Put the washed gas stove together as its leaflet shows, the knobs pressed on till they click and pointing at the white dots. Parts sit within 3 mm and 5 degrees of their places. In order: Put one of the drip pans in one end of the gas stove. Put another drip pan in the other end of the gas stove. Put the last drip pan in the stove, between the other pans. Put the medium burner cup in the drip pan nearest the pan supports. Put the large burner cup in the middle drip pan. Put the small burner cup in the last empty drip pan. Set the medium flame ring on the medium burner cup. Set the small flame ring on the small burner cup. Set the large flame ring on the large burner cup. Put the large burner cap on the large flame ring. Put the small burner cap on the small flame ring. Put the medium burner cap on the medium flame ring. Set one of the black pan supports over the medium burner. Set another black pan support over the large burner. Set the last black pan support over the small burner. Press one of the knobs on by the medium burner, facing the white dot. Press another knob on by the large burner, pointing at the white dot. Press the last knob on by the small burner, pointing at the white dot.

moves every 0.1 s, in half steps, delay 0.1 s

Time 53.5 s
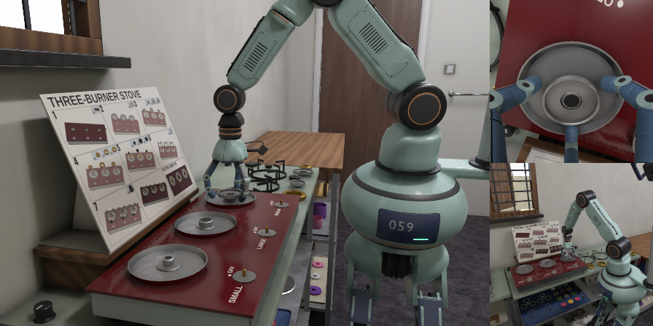C513 R491577500500600500467500406079t500452647i541523647m459524646e547448493

R512462524
R523466546500502500500t500494500i506503500m495503500
R535478570500504500500t500493500i506504500m494503500
R544492586500504500500
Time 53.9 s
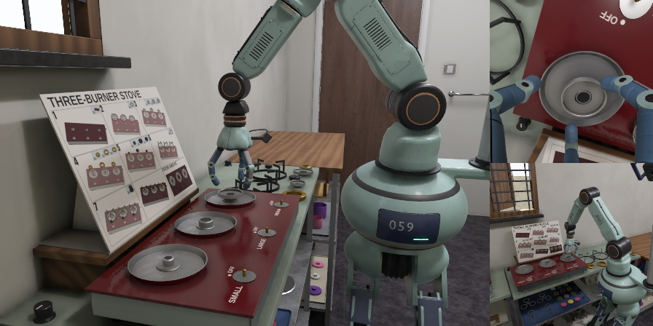C513 R495570507500600500466500406084t500449647i543525647m457525646e553444495

R548502592500504500500
R550506593501506498500
R548510592503508499500
R548510592503508499500
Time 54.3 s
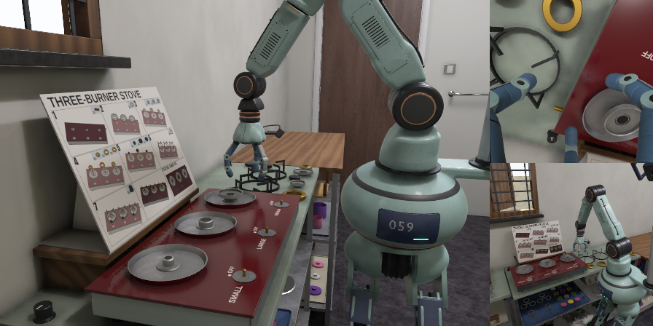C513 R507570530500600499461499408092t500445647i547527647m453527646e557440507

R548510592501508498500
R547512594500508500500
R548512592502508501500
R550510593503508499500
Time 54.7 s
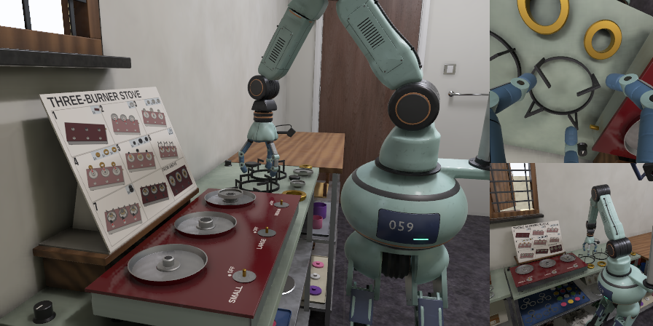C513 R517573550499600499456499410093t500445647i547527647m453527646e559441519

R549510594503508499500
R548512592503508499500
R548512592503508499500
R548510592501508498500
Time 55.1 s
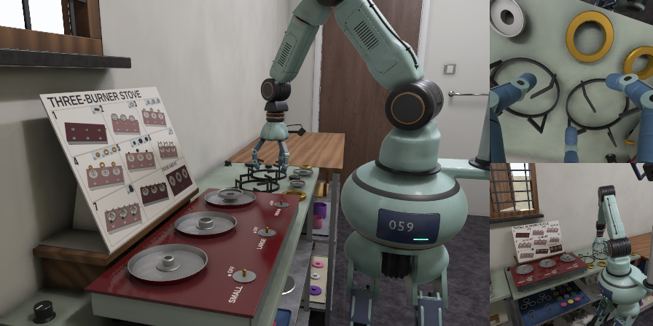C513 R527575571499600499451499413093t500445647i547527647m453527646e562443532

R548510592501510498500
R547510594503510499500
R548510592503508499500
R548510592502508501500
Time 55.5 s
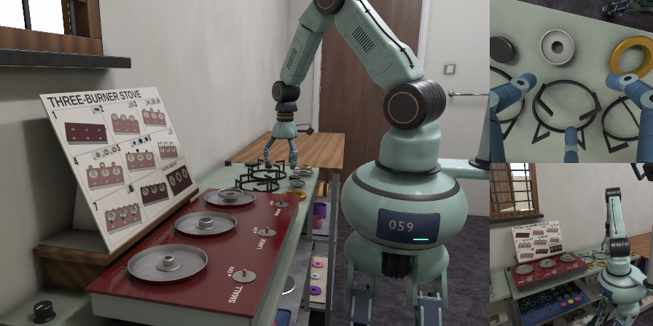C513 R538577591500600499445499417093t500445647i547527647m453527646e566447545

R548510592502508501500
R549512594503506499500
R548512592501506498500
R548512592501506498500
